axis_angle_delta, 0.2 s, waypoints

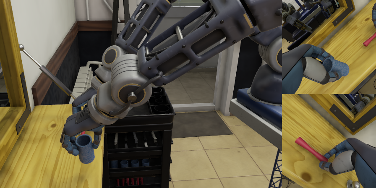R 806 -227 30, 5 18 -98, 96 -28 0, 3, tips 13 29 104, 13 52 105, 5 37 54, -8 34 49. L 828 -30 97, -7 -24 -97, -94 33 -1, 29, tips 13 -18 104, 18 -60 105, 3 -60 105, -10 -54 102. Camera 876 500 457, -29 -86 -42, -95 32 0

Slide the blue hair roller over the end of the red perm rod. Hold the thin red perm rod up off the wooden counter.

right position: 0.0 0.0 1.1; rotation: 0.77 0.39 0.50 0.1; gripper: 0.0; thumb: 0.0 0.9 -0.2; index: 0.1 -0.8 -0.2; middle: 0.0 0.1 -0.1; ring: 0.0 0.1 -0.1
left position: 0.5 -0.7 0.4; rotation: -0.95 0.28 0.10 9.6; gripper: 1.5; thumb: 0.1 -0.9 -0.1; index: 0.0 0.6 -0.1; middle: 0.0 0.4 -0.1; ring: 0.0 0.1 0.0
